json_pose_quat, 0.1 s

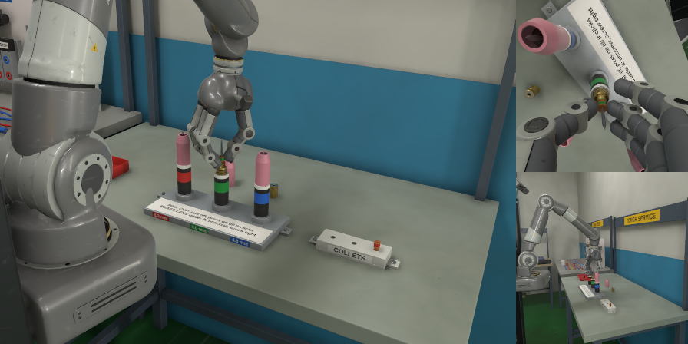R 491 112 150, -6 3 -100, -91 41 7, 9, tips 0 -17 176, 30 23 178, 0 16 179, -30 23 178. Camera -243 -601 570, 70 58 -41, 65 -76 3
{"arm": {"position": [0.491, 0.112, 0.150], "rotation": [0.017, 0.541, -0.840, -0.029], "gripper": 0.009, "thumb": [0.000, -0.017, 0.176], "index": [0.030, 0.023, 0.178], "middle": [0.000, 0.016, 0.179], "ring": [-0.030, 0.023, 0.178]}}

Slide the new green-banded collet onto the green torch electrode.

{"arm": {"position": [0.491, 0.112, 0.152], "rotation": [0.017, 0.540, -0.841, -0.029], "gripper": 0.013, "thumb": [0.000, -0.019, 0.176], "index": [0.030, 0.026, 0.178], "middle": [0.000, 0.018, 0.179], "ring": [-0.030, 0.026, 0.178]}}
